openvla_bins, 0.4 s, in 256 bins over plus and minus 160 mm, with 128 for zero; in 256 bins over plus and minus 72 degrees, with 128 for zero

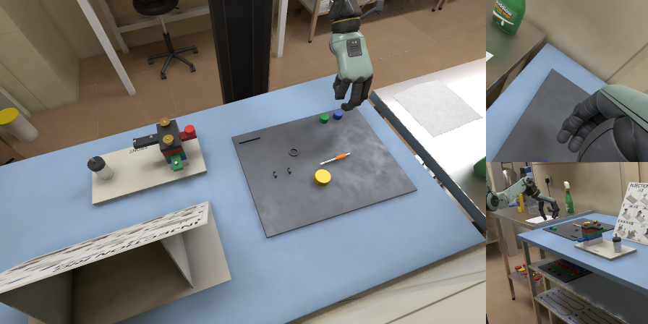R 283 -181 701, 4 53 85, 19 83 -53, 35, tips 20 29 148, 30 83 150, 8 83 150, -13 48 79. Base. Camera 600, -4 -53 -85

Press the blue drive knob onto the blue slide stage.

129 136 140 128 128 129 78 128 128 128 128 128 128 128 128 128 128 128 128 128 128 128
